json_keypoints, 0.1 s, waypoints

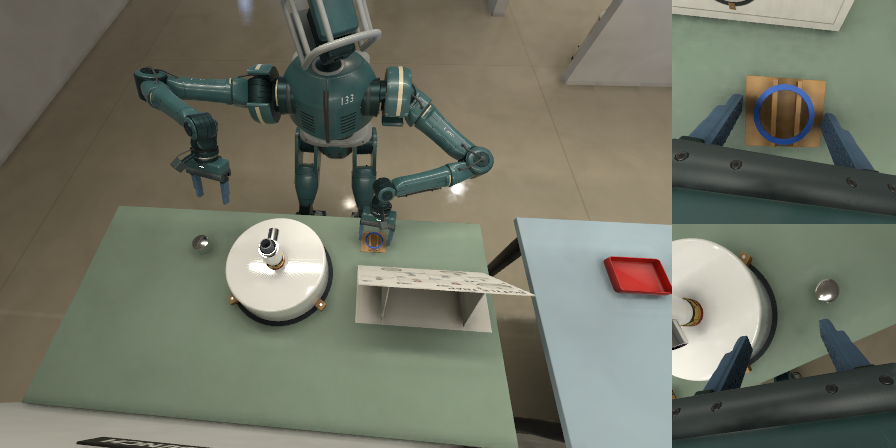R 407 -317 1006, 40 -10 -91, -24 -97 0, 76. L 400 175 763, 37 -6 -93, -16 -99 0, 88. Base. Camera 881 102 1736, -48 -6 -87, -7 100 -3
{"right": {"points": [358.6, -305.3, 1115.4, 418.7, -270.7, 1006.3, 395.2, -363.9, 1006.1]}, "left": {"points": [355.9, 181.8, 874.8, 391.4, 121.4, 763.4, 408.2, 228.1, 763.3]}, "base": [0.0, 0.0, 0.000]}

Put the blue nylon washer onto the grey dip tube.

{"right": {"points": [359.4, -304.6, 1115.2, 419.7, -270.2, 1006.2, 395.4, -363.2, 1005.8]}, "left": {"points": [355.8, 181.6, 875.5, 394.4, 140.9, 764.1, 404.9, 208.1, 764.0]}, "base": [0.2, 0.2, 0.000]}
